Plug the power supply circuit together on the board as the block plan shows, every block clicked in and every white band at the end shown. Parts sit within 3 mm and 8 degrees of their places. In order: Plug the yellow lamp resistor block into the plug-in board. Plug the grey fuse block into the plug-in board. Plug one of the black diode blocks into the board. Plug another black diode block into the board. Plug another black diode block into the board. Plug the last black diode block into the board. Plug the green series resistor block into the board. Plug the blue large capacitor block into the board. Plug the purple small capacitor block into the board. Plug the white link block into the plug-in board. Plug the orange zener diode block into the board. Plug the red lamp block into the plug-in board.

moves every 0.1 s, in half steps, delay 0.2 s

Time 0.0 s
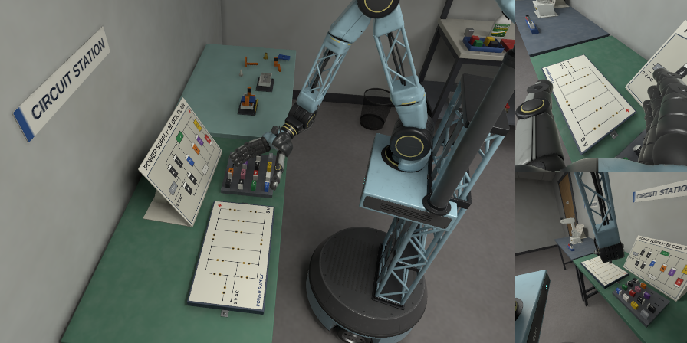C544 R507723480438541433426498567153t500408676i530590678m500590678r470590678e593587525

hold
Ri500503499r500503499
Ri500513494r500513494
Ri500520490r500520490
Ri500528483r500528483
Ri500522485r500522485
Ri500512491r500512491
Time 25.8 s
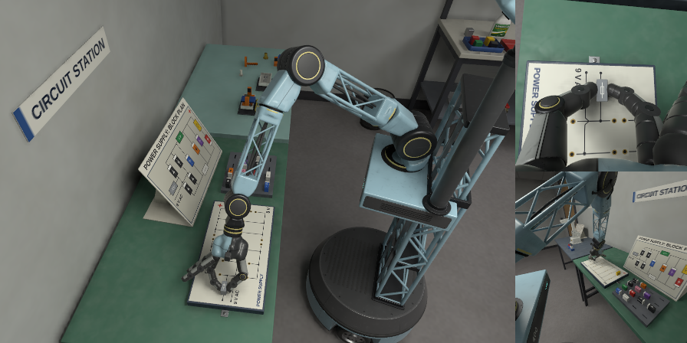C544 R485773397488582444401495514011t500483675i530626655m500517677r470625657e539632500

R502494500
hold
Rt500521490m500465482r500501499
Rt500507497m500487495
R502496500t500499500m500500501r500501500
R502498500m500501500
Rt500499500
R500498498m500500499r500501500
R500492500t500497500m500501499r500499502
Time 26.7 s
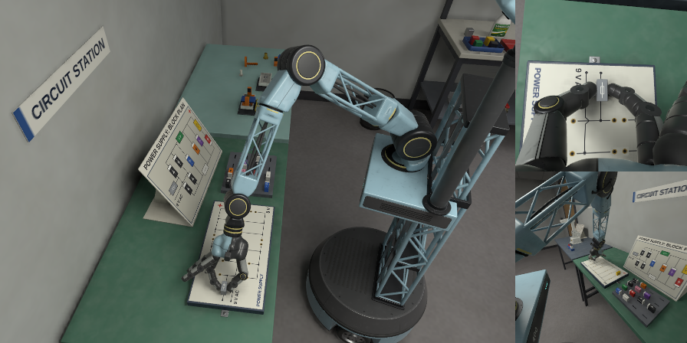C544 R485773397488582444401495514015t500481675i530626655m500520678r470625657e540632500

R500474500r500499501
R502456508
R503448538r500501499
R505452573t500498500i500499501
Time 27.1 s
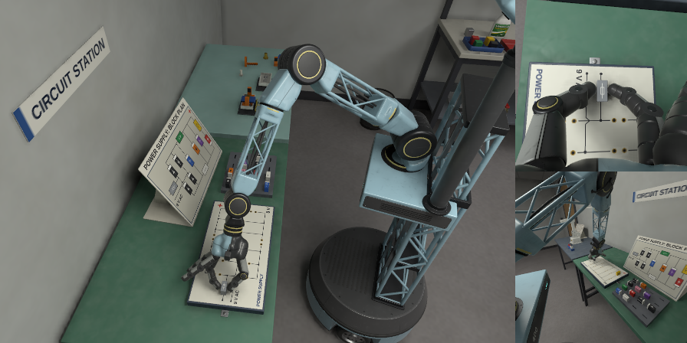C544 R485771396488582444401495514019t500479675i530626655m500521677r470624657e541630500

R506468601t500498501m500501501
R508486611t500497501
R507498616i500499501
R507500616
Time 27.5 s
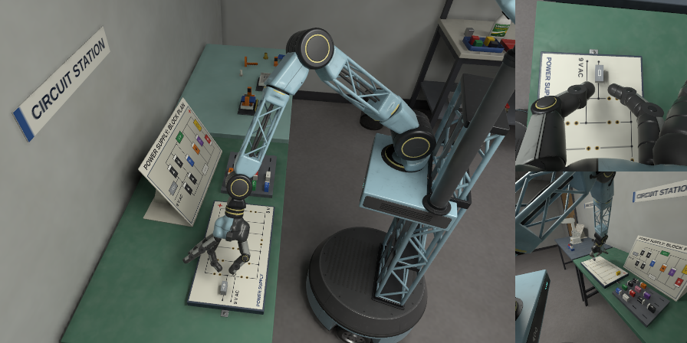C544 R486761409487582444401494514021t500478675i530626656m500521677r470625657e546622511

R507502616
R507504616
R507502616
R509500615
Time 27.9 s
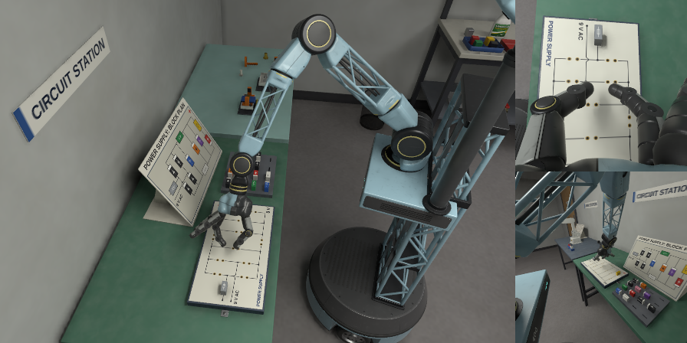C544 R488761433487582444401494514023t500476676i530625657m500522678r470625657e551621531

R507500616
R507502616
R507502616
R509502615
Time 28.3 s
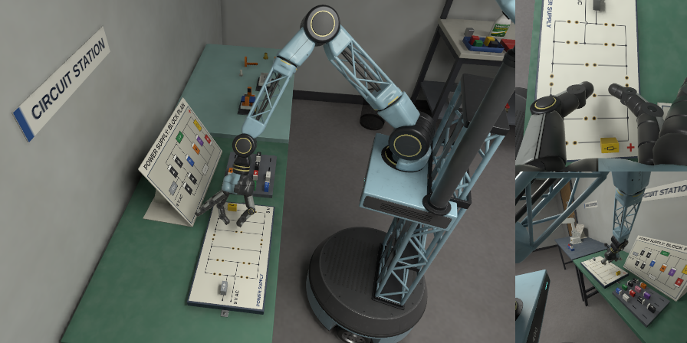C544 R489761457487582444401495514023t500476676i530625657m500522678r470625657e558621549

R509502615500500498500e543508570
R507502616e542510566
R506502614e543508560
R506502614501500498500e542510556
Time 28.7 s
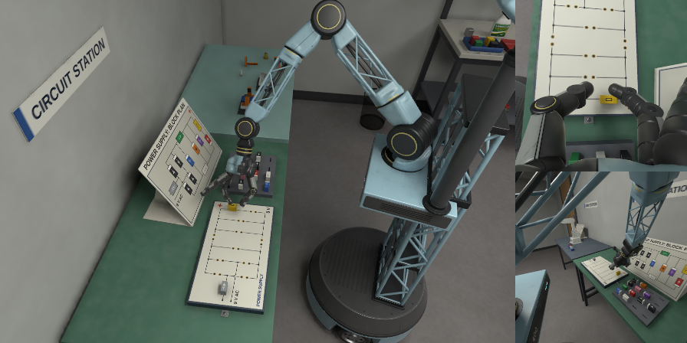C544 R491762481488582444401495514023t500476676i530625657m500522678r470625657e568622564

R508508611e537514553
R507516605e532518548
R505520583e521518536
R505518554
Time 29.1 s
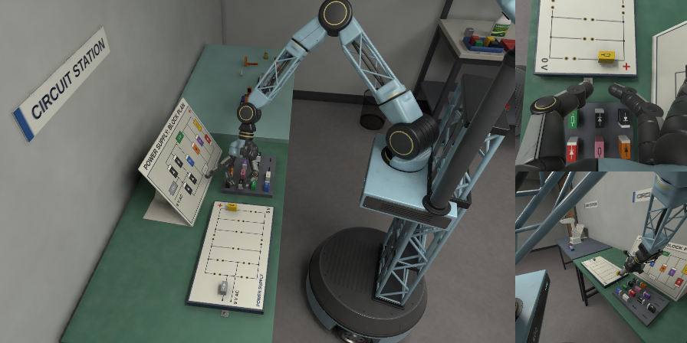C544 R493762505488582444401495514023t500476676i530625657m500522678r470625657e577624577

R502510526
R500504508
hold
R500500500
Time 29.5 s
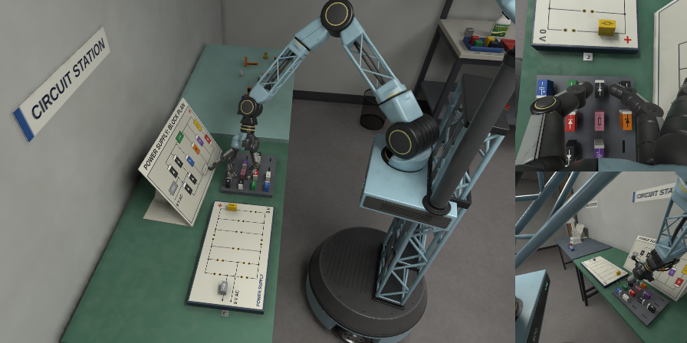C544 R494766518488582444401496514023t500476676i530625657m500522678r470625657e580628583

R500502500
R499512496
R500522490
R500530492500498500500
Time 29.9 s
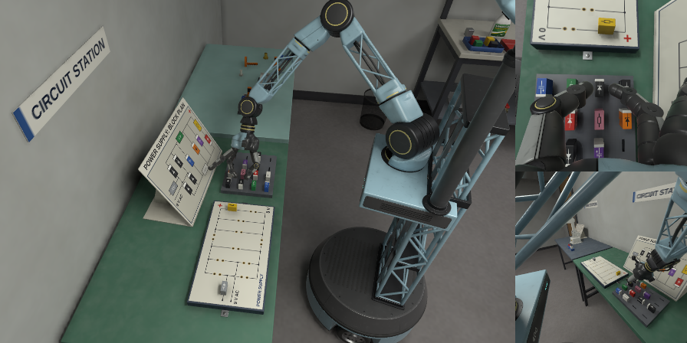C544 R493766518488582444401496514023t500476676i530625657m500522678r470625657e580627583

R501530496
R500528500
R500520500
R502512500
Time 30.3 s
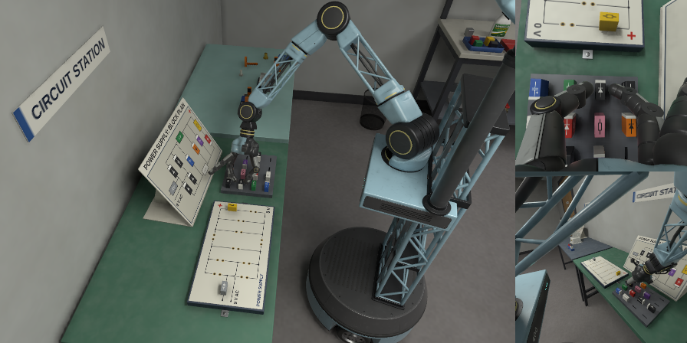C544 R493771517489582444401496513023t500476676i530625657m500522678r470625657e577631583

hold
hold
hold
Rt500504500m500497500
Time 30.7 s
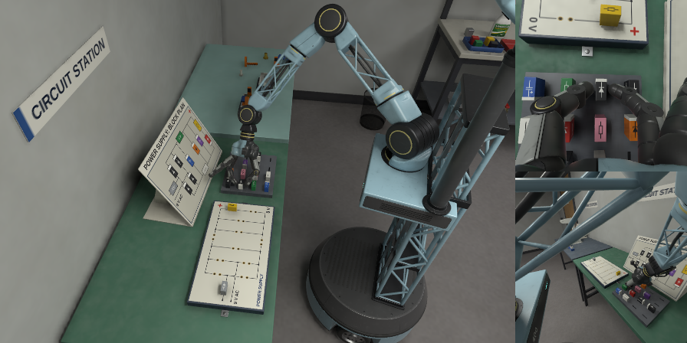C544 R494774517489582444401496513023t500476676i530625657m500522678r470625657e576633584

Rt500505500m500495500
Rt500505500m500495500
Rt500505500m500495500
Rt500501499m500498499
Rt500512495i500498502m500482492r500496504
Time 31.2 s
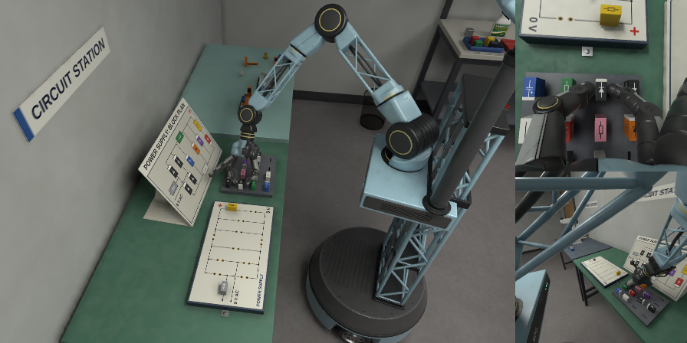C544 R494774517489582444401496513016t500479676i530625657m500519678r470625657e576633584

Rt500523489i500494505m500465481r500493506
Rt500530484i500491508m500456473r500493506
R500490500i500492507r500492506
R500472500i500492506r500492506
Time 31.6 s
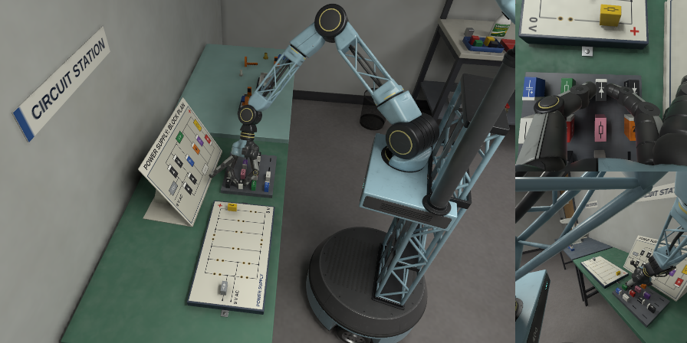C544 R494774517489582444401496513012t500482675i530621660m500516677r470620661e576633584

R502450491500502500500i500492506r500492506
R505430476500508500500i500494504r500492505
R510432456500516500500r500492505
R517452441498528500500t500528486r500492505
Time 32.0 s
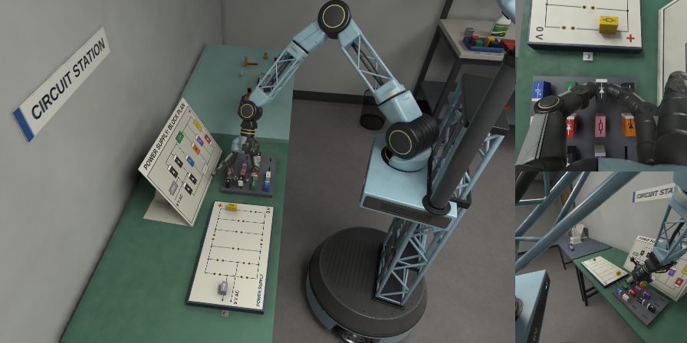C544 R494767515488582444401496515011t500482675i530609669m500516677r470611667e578629583

R520476427498534500500i500502499r500492505
R519490426500538500500
R520494421500538500500
R520498421499538502500
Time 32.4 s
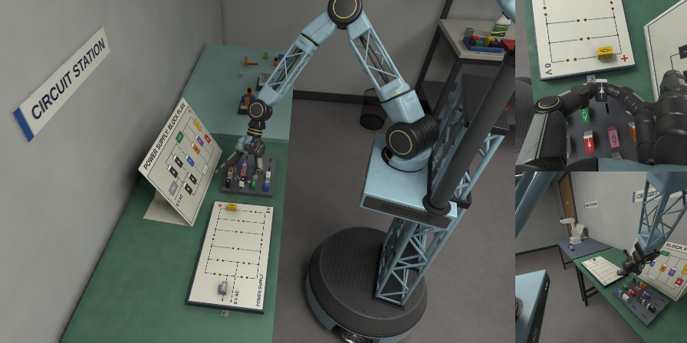C544 R497759503477582447406496534011t500482675i530605672m500516677r470602673e583617575

R521500423499538502500
R520500421500538500500
R520500419500538500500
R520500419500538502500
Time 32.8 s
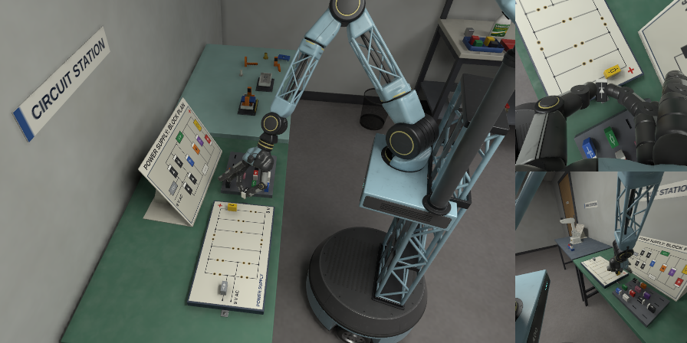C544 R500758487463582456420496559011t500482675i530607671m500516677r470600675e581611566

R520500421500538502500
R520500419500536500500
R520502419500536500500
R518500422500538500500
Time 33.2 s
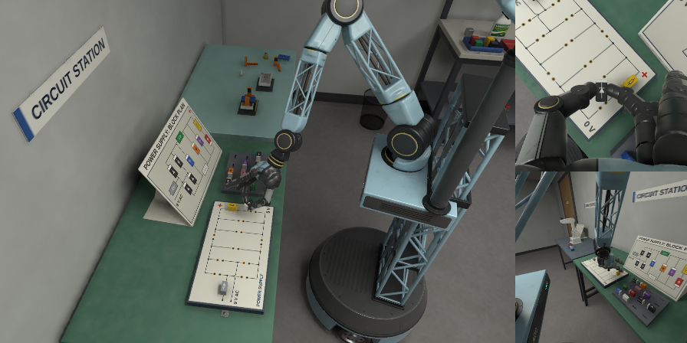C544 R504758470452582468439496579011t500482675i530607671m500516677r470600675e574608552

R520500419500538500500
R517500418502538501500
R517500418502538501500
R517500418500538500500
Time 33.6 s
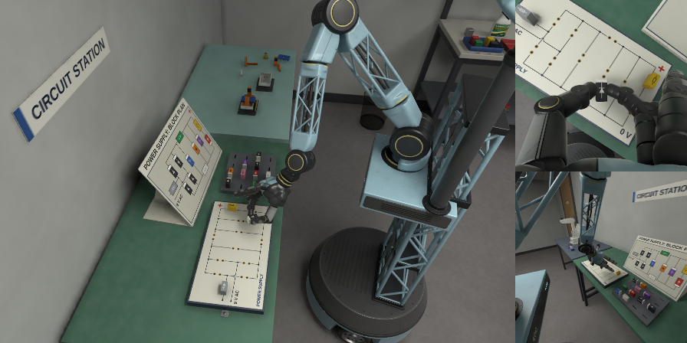C544 R508759454446582481462496593011t500482675i530607671m500516677r470600675e566607534

R517502418500538500500e461524404
R516502418500538500500e461530404
R517504418502538500500e465532404
R517506418502536500500
